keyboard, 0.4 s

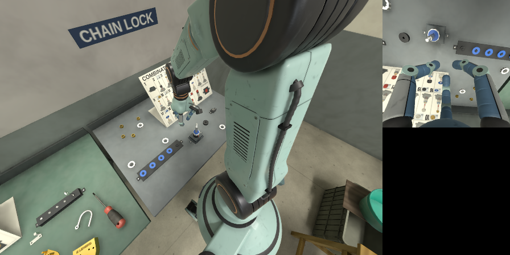R -39 505 407, 1 100 0, -92 0 -39, 30, tips 0 -23 147, 20 11 147, -20 11 147. Base. Camera 672, 0 82 58, 100 0 0

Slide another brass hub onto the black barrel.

> a94 f41 w2 e6
